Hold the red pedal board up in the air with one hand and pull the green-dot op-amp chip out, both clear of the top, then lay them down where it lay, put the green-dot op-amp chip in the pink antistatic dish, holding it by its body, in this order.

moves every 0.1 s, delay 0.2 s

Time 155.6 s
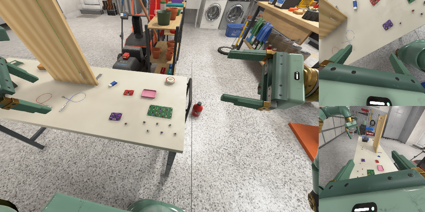C549 R537541307406507534528458586110e605592244 L412560308508591540558529424110e360525234

hold
L501500500
L504500501500502498500
L510500503500504495500
R500499499 L517501504500506492500
L524501506500508490500e499503509
L530499507499509486500e499503512
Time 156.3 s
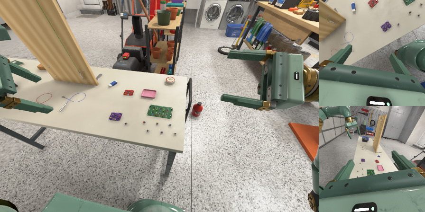C549 R537541307406507534528458586110e605592244 L416560309514591540556526421110e360526236

L537497508500511482500e500506515
L542493509501512478500e500508516
L546488510500511475500e500509519
L548482512500509472500
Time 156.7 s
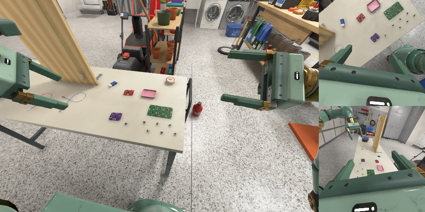C549 R537541307406507534528458586110e605592244 L430559313540585535548513413110e360529243

L548476515501507468500
L546470519501504465500
L541465525499500463500
L534463532497496463500
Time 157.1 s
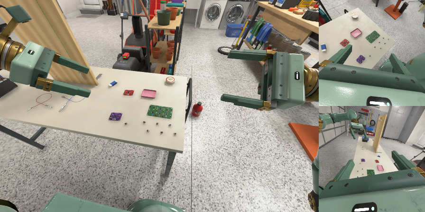C550 R537541307406507534528458586110e605592244 L451551319576558527538493408110e361534254

L525464540495491463500
L515470549492486464500
L505481557489481467500e512519527
L498495561487477471500e513517526
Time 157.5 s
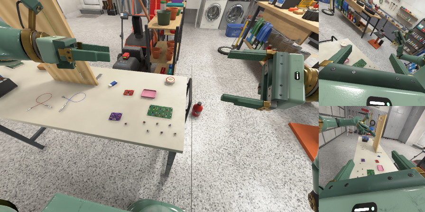C550 R537541307406507534528458586110e605592244 L465535334594512533535467413110e365542267

L494506558489475479500
L491516550493474490500
L489522539495474499500e513516516
L488530531494475505500e511515513
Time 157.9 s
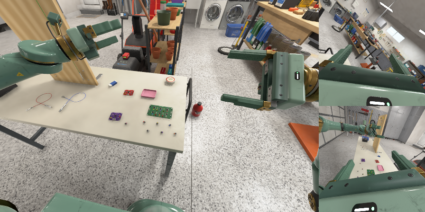C550 R537541307406507534528458586110e605592244 L465534357580489559542441431110e369548275

L489540525491476510500e511513513
L489547519488479513500e512514513
L490551511486483516500e512514511
L492552502485486519500e512513510
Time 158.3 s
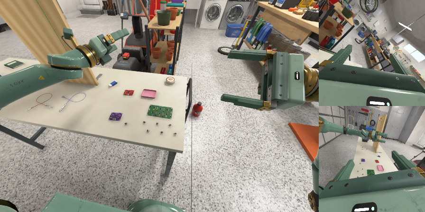C550 R537541307406507534528458586110e605592244 L459549373550502586570440461110e375556283

L493551495484490521500e512512509
L495550490484493521500e511512508
L496545487484496520500e511511508
L497540485485499519500e510510507
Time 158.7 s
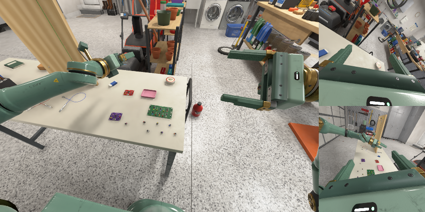C549 R537541307406507534528458586110e605592244 L456572374529534590590458487110e380562286

L497534483486501518500e509509506
L498528483488502516500e508507505
L498523485490503514500e507506504
L498518487492503511500e506505503
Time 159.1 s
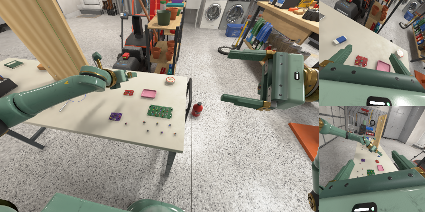C550 R537541307406507534528458586110e605592244 L454589367514558580598484494110e384565289

L499513490493502508500e505504503
L500508493495501505500e504503502
L500503496498501503500
hold
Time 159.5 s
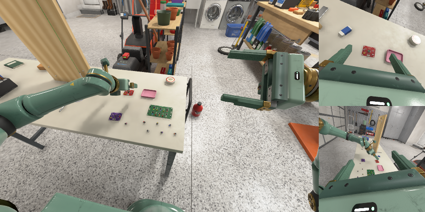C550 R537541307406507534528458586110e605592244 L454597362508569572600498491110e386567290

hold
hold
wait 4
L499506504500500500492
L499514509500499500484
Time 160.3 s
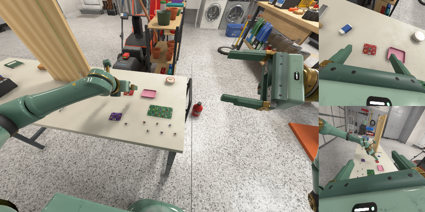C550 R537541307406507534528458586110e605592244 L454597361507569572600500490110e386568290

L500520512
L501521513500500500492
L500519512
L500516510500500500492
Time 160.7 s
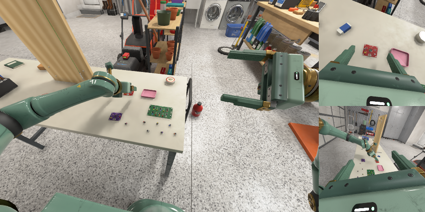C550 R537541307406507534528458586110e605592244 L454604366506570572600500491086e389571290

L500513507
L500509505500500500492
L500506503
L500505502
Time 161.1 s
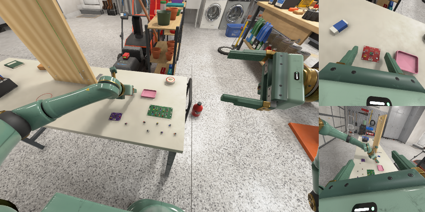C550 R537541307406507534528458586110e605592244 L454611370506570571600500491070e391573291

hold
L500501500
hold
hold
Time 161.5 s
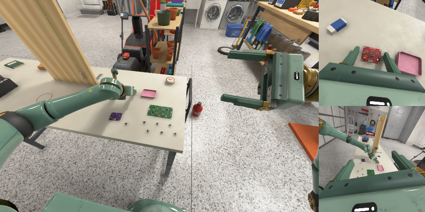C549 R537541307406507534528458586110e605592244 L454612371506570572600500491070e391574291

L500501500500500500460
L500501500500500500460
L500501500500500499460
L500501500500500499490
L500497500500500500490
L500490500500500500490
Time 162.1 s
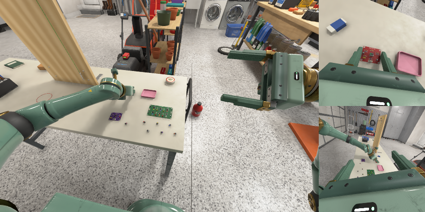C549 R537541307406507534528458586110e605592244 L454612371506569572600500491054e391574291

R496501503500499498497 L501481499501504501500
R490504508500497496500 L503475497502510503500
R483507516500494493483 L506473495502514504500
R476510523499491490500 L509472492502515505500
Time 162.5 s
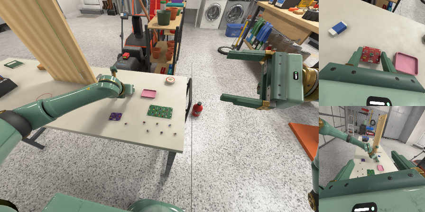C549 R535542309406509533526457587107e605591247 L454607371509569572599502487054e389570291

R472512527499490488483 L513472488503516504500
R471513527499490487500 L516475485503517504500
R471513527500491486484 L517479482503517505500
R471513527500491487500 L520483479503517505500
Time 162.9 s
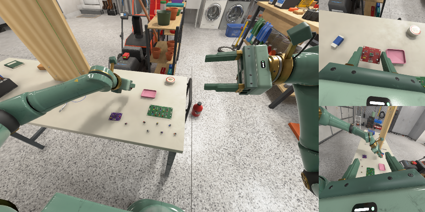C550 R525547319405524519507456589073e601581263 L459595366521567571593509464054e386564291

R470514526499490487483 L521486478503516504500
R470515524499490487500e471472533 L521488477503516504500
R469517522500490487484 L522490476503517505500
R468518521500490487500 L522490476503517505500
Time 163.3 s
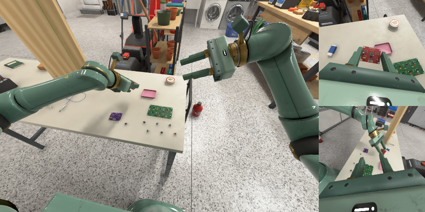C550 R513552330409541506486457589040e595571275 L466588359532566568582517445054e384562291

R469519518500491487493 L522490476503516504500
R470521513500491487500 L521490477503516504500
R474521507500492489500 L518491480502514504500
R479518502500494492500 L513494484501511503500
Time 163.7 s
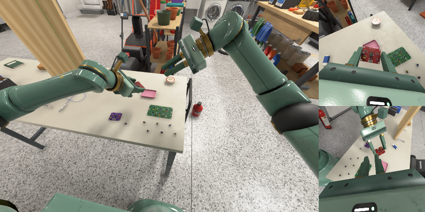C550 R498562339421560490462464585017e575555289 L477584347545565561561527426054e385560292

R487512499500497494500 L509496489501507502500
R495504499501499497500
L501499499
hold
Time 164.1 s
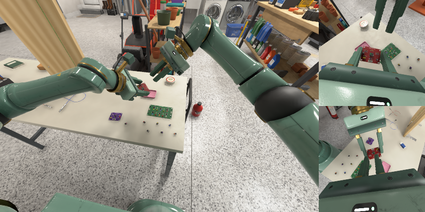C550 R490569340429568483451470582017e568551291 L482581341551566555549531418054e386559293

hold
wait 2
R499499499
hold
hold
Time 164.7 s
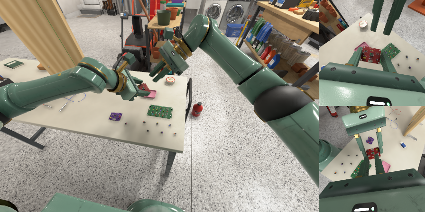C550 R490569340429569484451469582017e567551291 L482581341551566555549531418054e386559293

hold
R495504498500499500500
R489509497
R485513496500499500500
R484515496500498500500 L500499499
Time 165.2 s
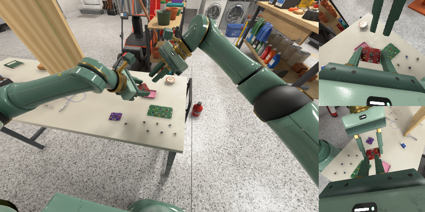C550 R489569340429569483451469581017e567551291 L482581341550566555549531418054e386559293

R485513497
R488511498
R492509498
R494507498
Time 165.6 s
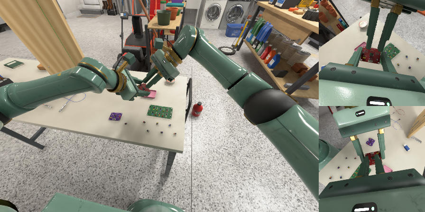C550 R482576339430568481449469580017e561555291 L482581341550566555549531418054e386559293

R496505499
R497503499
R499502499
hold
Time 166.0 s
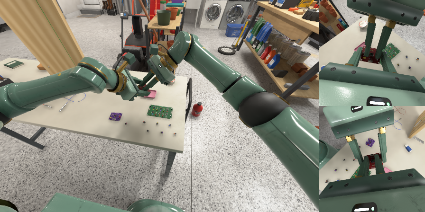C550 R479579338429568482449469580017e560556291 L482581341551566555549531418054e386559293

hold
hold
R499498500
R499497500500500500496
hold
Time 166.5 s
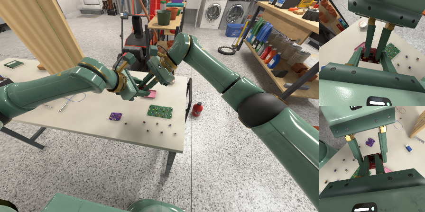C550 R479580338429568482449469580017e560556291 L482581341551566555549531418054e386559293

R500499499500500500496
hold
R500499499500500500497
hold
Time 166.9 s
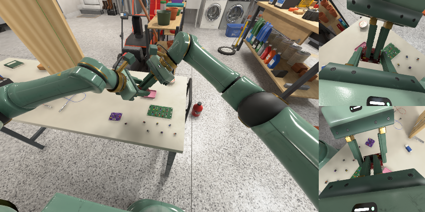C550 R479579338429568482449469580009e560556291 L482581341550566555549531418054e386559293

hold
R500498499
R500497499
R501495499
R501494498
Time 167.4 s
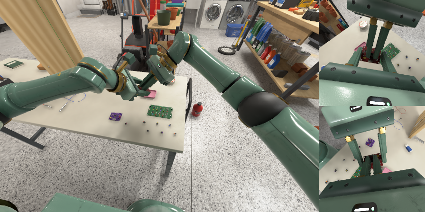C550 R479579338430569482449469580009e560556291 L482581341551566555549531418054e386559293

R501492498
R501491497
R502491497
R502491498
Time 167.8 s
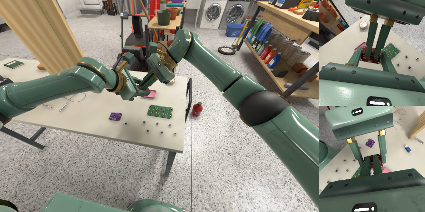C550 R479577338430569482449469580009e560555291 L482581341551566555549531418054e386559293

R503489498
R505488498
R509485499
R512483500
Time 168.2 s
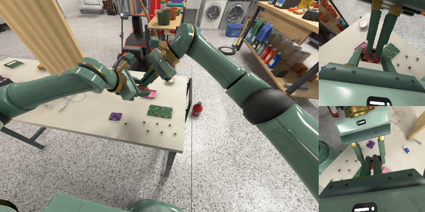C550 R481572337430569482449469580009e562553291 L482581341551566555549531418054e386559293

R511485501
R509490501e503497500
R505494500
hold
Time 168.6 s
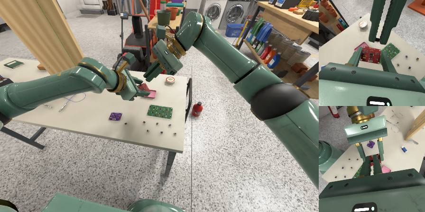C550 R485566337430569482449469580009e565550291 L482581341551566555549531418054e386559293

hold
hold
L496502504500497499500
L491505510499492498500
L486507515498488496500
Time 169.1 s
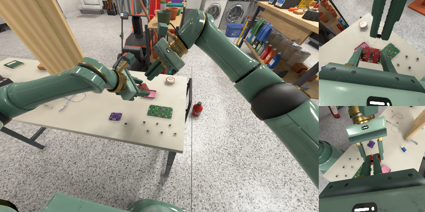C550 R486565338430569482449469580009e565550291 L482581341551566555549531418054e386559293

L482509519497485495500
L480510520497483495500
L480510521497483495500
L480510521497483496500
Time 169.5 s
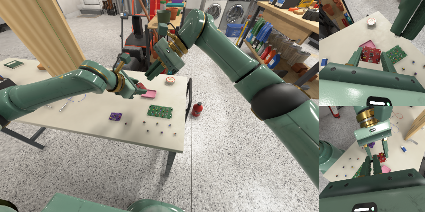C550 R486565338430569482449469580009e565550291 L477585347544566561564525427054e385560292

L481510520497483496500
L481510519498483495500
L480511519498483495500
L481513519497484495500
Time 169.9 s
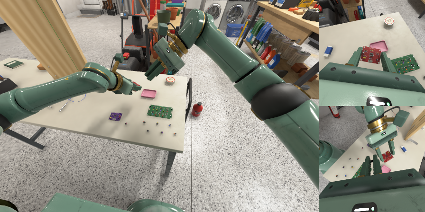C550 R486565338430569482449469580009e565550291 L468589357532566568582516445054e385563291

L483515518497484495500
L484518515497483496500
L486520512497483496500
L490520508498486496500
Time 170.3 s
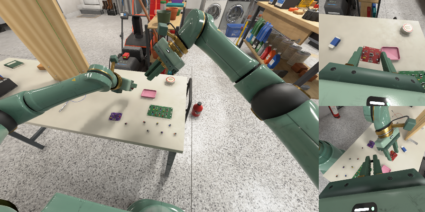C550 R486565338430569482449469580009e565550291 L459597367518567572595506471054e388567292

R500500500 L493518505498489497500
R498502501500503500500 L495515503499493498500
R496506503499507500500 L497514502
R494510506497510500500 L499512501500499500500
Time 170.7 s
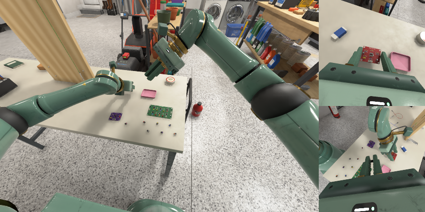C550 R486566338429569482450469581009e565550291 L455605370507569572599500490054e391571292

R492513508496513500500 L500510500
R491514508496514500500 L499508499
R491514508496515500500 L500506499
R492514508496515501500 L500503500
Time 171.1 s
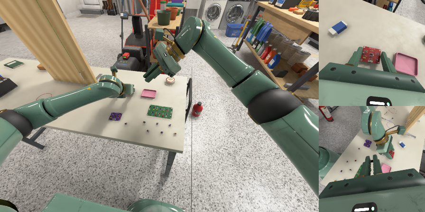C550 R483571341427568491464473589009e565556290 L454611371506570572600500492054e391573291

R492514508497514501500 L500501500500500500519
R492514508497514500500 L500500499
R492514507496514500500
R492515508496514500500
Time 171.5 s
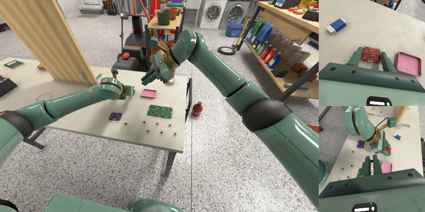C550 R479576344426567502483478596009e564561289 L454612371506569572600500492059e391573291

R492515508496515500500 L500499499
R493514508496515500500e492514495 L499493497
R493514508497514500500 L499485495500501500500
R493515507497514500500 L497474494500503500500
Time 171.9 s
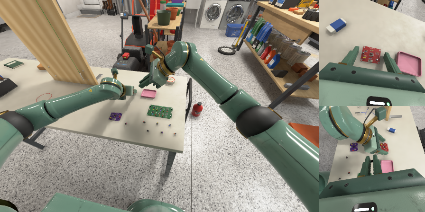C550 R475584348428568515507485599009e560568287 L454612371506570571600500492073e391573291

R493515507496514500500 L495465493499506500500
R493515507496514500500 L490460493499507500500
R493515508496515500500 L486459495499507500500
R493515507496515500500 L486464498499506500500
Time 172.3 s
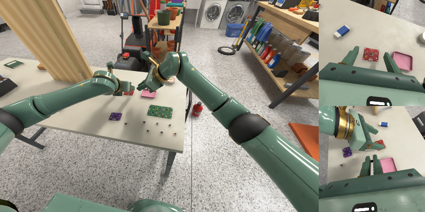C550 R472590352432569527528491595009e556572286 L452599368510570571599500486073e385565290

R494514507497514500500e493501500 L488473500499505500500
R495514507497514500500e496497501 L493485501
R495513506497513500500e495496501 L498495500500501500500
R496511504497510500500e494497501 L500499500
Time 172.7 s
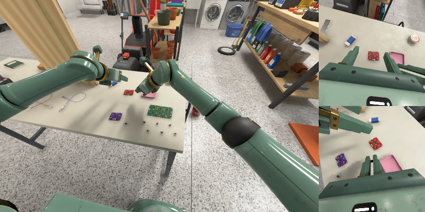C550 R469597356439570537549497587009e553572285 L446586367516571569597500477073e380558288

R498508503498508500500e496499501
R499504501
hold
hold
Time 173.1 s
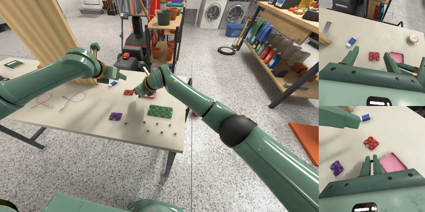C550 R467602358445572542561500580009e551572285 L446586368516571569597500477073e380558288

hold
R496503502e495495501
R491507504e490492502
R489510505e487492502
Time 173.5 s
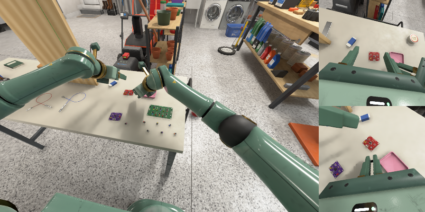C550 R467602358445572543561500579009e551572285 L446586368516571569597500477073e380558288

R490512506e486493502
R492510505
R494508503
R497506502
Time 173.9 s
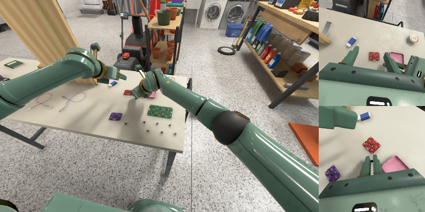C550 R462608361445572542561500579009e544568286 L446586368516571569597500477073e380558288

R498505501
R499504501500501500500
R499502500
hold
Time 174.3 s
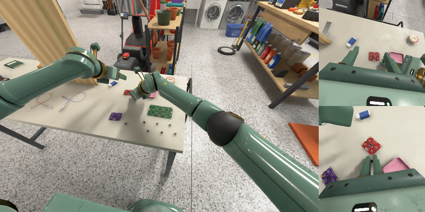C550 R461610362445572542561500579009e542568285 L446586368516571569597500477073e380558288

R500500500
R500500500
hold
R500500499500500500515
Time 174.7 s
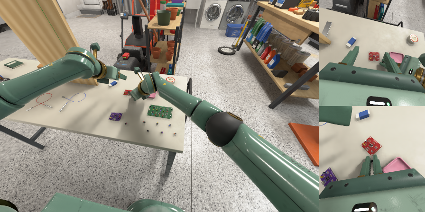C550 R461611362445572543561500579009e541568285 L446586368516571569597500477073e380558288

hold
hold
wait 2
R501495499
R502490499
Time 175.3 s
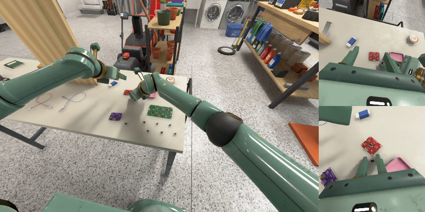C550 R461611362445572543561500579024e541569285 L446586368516571569597500477073e380558288

R505486497
R509484495501500501500
R509486494
R507491495
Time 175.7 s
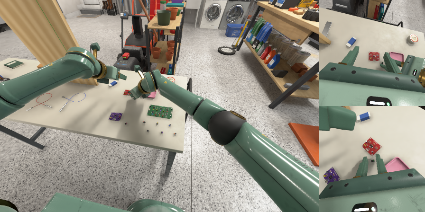C550 R462606361445571543562500579024e546568286 L446586368516571569597500477073e380558288

R504495497
hold
hold
hold
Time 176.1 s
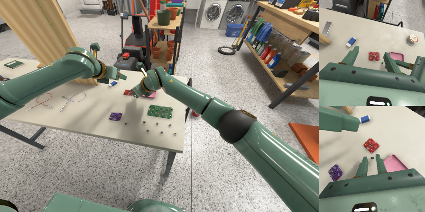C550 R465603359445571544562500579024e550568287 L446586368516571569597500477073e380558288

R496504502
R492508504
R492511503
R493511503
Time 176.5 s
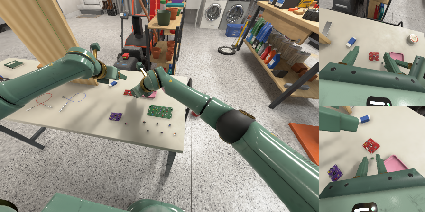C550 R463605360444571543561500579024e547568287 L446586368516571569597500477073e380558288

R495509502
R497507502
R499506501
R500504500
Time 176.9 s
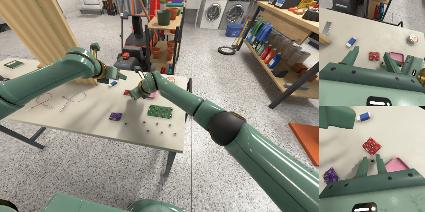C550 R461609362444571543561500579024e543568286 L446586368516571569597500477073e380558288

hold
hold
hold
R500500500500500500496
hold
